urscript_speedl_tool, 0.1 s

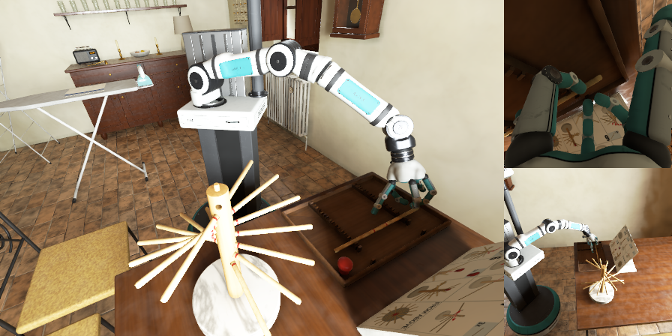R 461 546 569, 20 89 -41, 39 -45 -80, 20, tips 0 -18 132, 111 -35 131, 11 15 132, -11 15 133, -112 -36 129. Base. Camera 589, -4 55 84, 100 7 0

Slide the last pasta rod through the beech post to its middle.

speedl(in_tool([0.000, -0.003, 0.046, 0.00, 0.00, 0.00]), a=5)
rq_move(222)
set_thumb([0.000, 0.000, 0.000])
set_index([0.000, 0.000, 0.000])
set_middle([0.000, 0.000, 0.000])
set_ring([0.000, 0.000, 0.000])
set_little([0.000, 0.000, 0.000])
set_base([0.000, 0.000, 0.00])
